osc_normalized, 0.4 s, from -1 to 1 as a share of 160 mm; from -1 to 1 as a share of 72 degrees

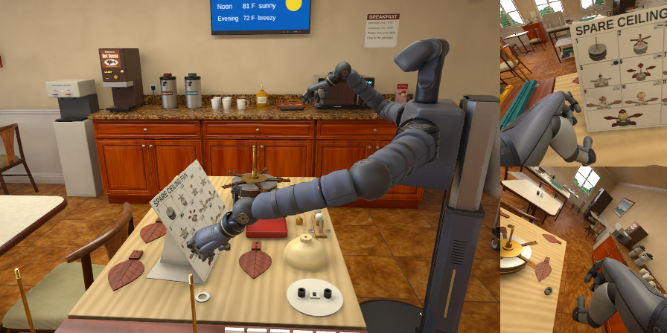R 520 -369 1174, 17 0 -98, 98 0 17, 16, tips 18 25 107, 17 69 108, 7 44 74, -10 40 66, -22 39 60. L 604 539 873, 20 -38 -90, -88 -48 1, 32, tips 16 -14 109, 16 -79 109, 6 -44 74, -10 -41 66, -22 -39 59. Base. Camera 148 1316 1437, 36 -88 -32, -92 -38 -1

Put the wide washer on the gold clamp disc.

[0.000, 0.000, 0.000, 0.000, 0.000, 0.000, 0.66, 0.000, 0.000, 0.000, 0.000, 0.000, 0.000, 0.000, 0.000, 0.000, 0.000, 0.000, 0.000, 0.000, 0.000, 0.000, -0.021, 0.338, -0.346, 0.004, -0.006, 0.078, 0.32, 0.000, 0.000, 0.000, 0.000, 0.000, 0.000, 0.000, 0.000, 0.000, 0.000, 0.000, 0.000, 0.000, 0.000, 0.000, 0.000, 0.000, 0.000]
